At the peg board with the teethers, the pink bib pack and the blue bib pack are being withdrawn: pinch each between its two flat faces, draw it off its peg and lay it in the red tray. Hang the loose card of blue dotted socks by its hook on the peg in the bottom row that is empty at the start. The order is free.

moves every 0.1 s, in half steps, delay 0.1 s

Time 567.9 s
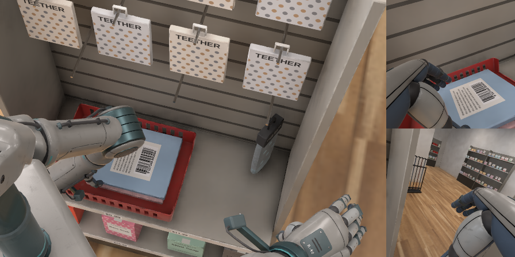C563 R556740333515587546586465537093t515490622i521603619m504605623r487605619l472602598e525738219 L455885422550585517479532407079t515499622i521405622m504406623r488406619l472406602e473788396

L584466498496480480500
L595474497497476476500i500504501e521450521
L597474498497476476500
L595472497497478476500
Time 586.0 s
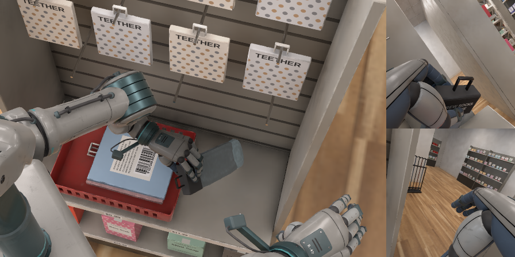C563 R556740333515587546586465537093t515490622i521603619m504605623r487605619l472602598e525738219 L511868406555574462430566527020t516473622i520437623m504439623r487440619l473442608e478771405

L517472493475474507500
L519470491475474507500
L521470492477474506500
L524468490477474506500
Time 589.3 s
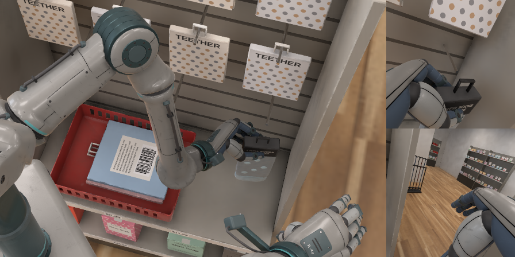C563 R556740333515587546586465537093t515490622i521603619m504605623r487605619l472602598e525738219 L547820406586550495489508401020t514474622i521439622m504439623r487440619l473441608e478723406

L508500530
L508500530t499470488i499513496r501504499l500502500
L506500527
L508498530
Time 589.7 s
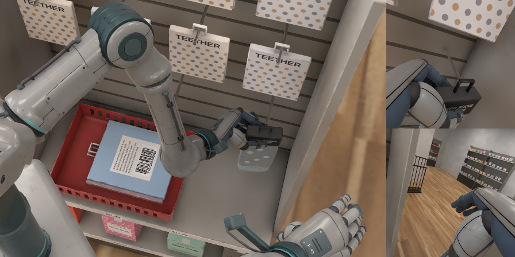C563 R556740333515587546586465537093t515490622i521603619m504605623r487605619l472602598e525738219 L549820413586550495489508401020t514474622i521439623m504439623r488440620l473441608e476723409

L509498532t500469488i500514496
L509500538
L510502543
L507506533
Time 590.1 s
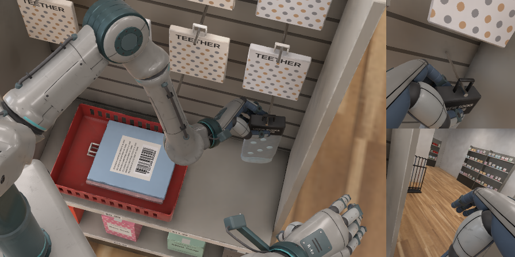C563 R556740333515587546586465537093t515490622i521603619m504605623r487605619l472602598e525738219 L551820419586550494489508401020t514474622i521438623m504439623r488440620l472441608e474724411

L504512520
hold
hold
L500500500
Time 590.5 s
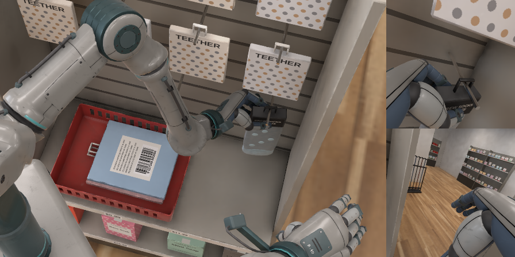C563 R556740333515587546586465537093t515490622i521603619m504605623r487605619l472602598e525738219 L552821424586550494489508401020t515474622i521438623m504439623r488440620l472441608e473726413

hold
Lt499477492i499511497m500507497r500504499
Lt499492498i500504499m500502499r500501500l500501500
Lt500501500i500499500m500499500r500499500l500499500
Lt500503500i500497500m500497500r500496500l500498500
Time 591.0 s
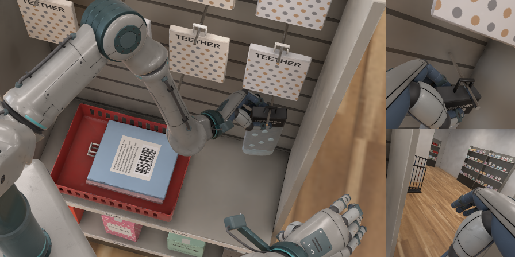C563 R556740333515587546586465537093t515490622i521603619m504605623r487605619l472602598e525738219 L552822424586550495489508401023t515475622i521438623m504438623r488439620l472441608e473726413

Lt500504499i500495500m500495500r500496500l500496500
Lt500514499i500482500m500483500r500486500l500477498
Lt500511500r500482500l498480499
Lt500507500m500487500l500486499
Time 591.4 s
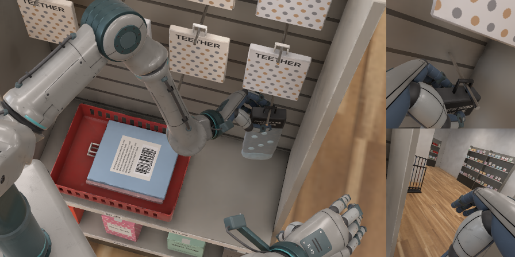C563 R556740333515587546586465537093t515490622i521603619m504605623r487605619l472602598e525738219 L552821424586550495489508401047t515486622i521423623m504424623r488427620l472424607e473726413

Ll500493499
Lt500499500
L498500499501500498500m500499500
L484500499504494495500
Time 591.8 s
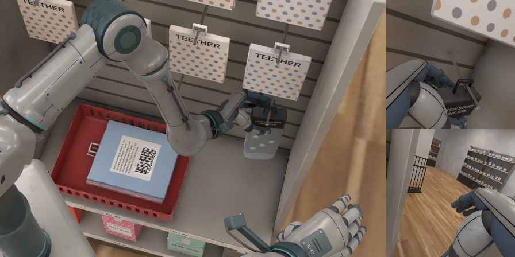C563 R556740333515587546586465537093t515490622i521603619m504605623r487605619l472602598e525738219 L552821424587550495489509401053t515487622i521419623m504419623r488419620l472417606e473726413

L466500500505488491500t500501500i500499500m500498500r500498500l500499500
L450500500508482488500l500499500
L440500497509478484500i500498500l500498500
L438500485509478484500
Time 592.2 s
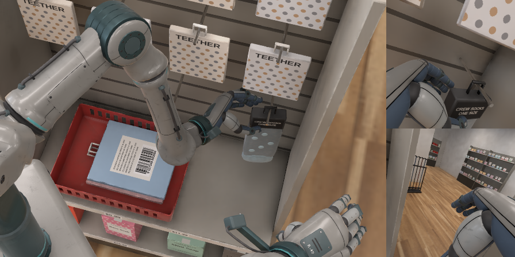C563 R556740333515587546586465537093t515490622i521603619m504605623r487605619l472602598e525738219 L542821425590542508502514401055t515487622i521418623m504418623r488417620l472416606e477728410

L441500468508484488500
L448500438504490493500
L456500416
L461500407501500498500
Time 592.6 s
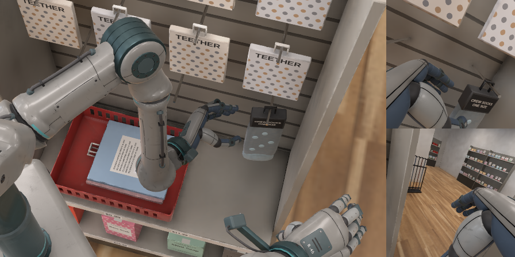C563 R556740333515587546586466537093t515490622i521603619m504605623r487605619l472602598e525738219 L531821416592536517511517402055t515487622i521417623m504417623r488417620l472415606e482730404

L462502411
L473502431
L483500453
L490500476
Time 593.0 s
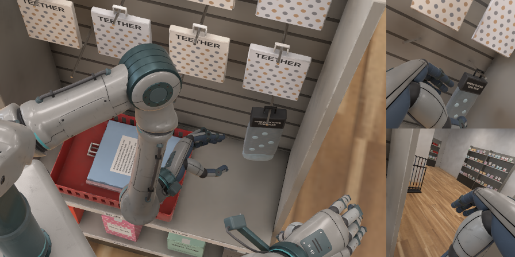C563 R556740333515587546586465537093t515490622i521603619m504605623r487605619l472602598e525738219 L524821398592536517511518402055t515487622i521417623m504417623r488417620l472415606e490732391

hold
hold
hold
hold
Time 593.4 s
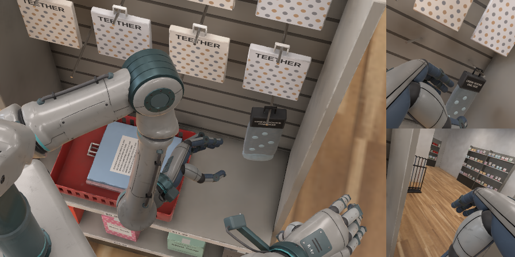C563 R556740333515587546586465537093t515490622i521603619m504605623r487605619l472602598e525738219 L523821397592536517511518402055t515487622i521417623m504417623r488417620l472415606e490732390

hold
hold
hold
hold
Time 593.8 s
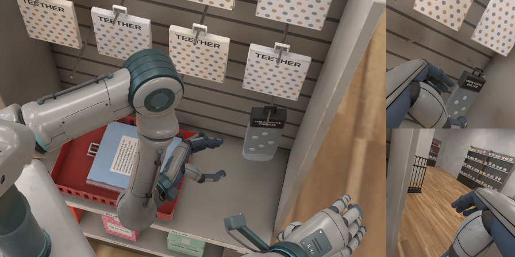C563 R556740333515587546586465537093t515490622i521603619m504605623r487605619l472602598e525738219 L523821397592536517511518402055t515487622i521417623m504417623r488417620l472415606e490732390

hold
hold
hold
hold
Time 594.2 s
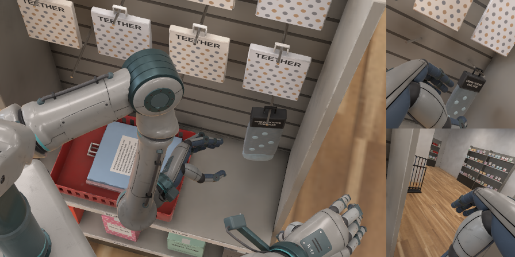C563 R556740333515587546586465537093t515490622i521603619m504605623r487605619l472602598e525738219 L523821397592536517511518402055t515487622i521417623m504417623r488417620l472415606e490732390

done
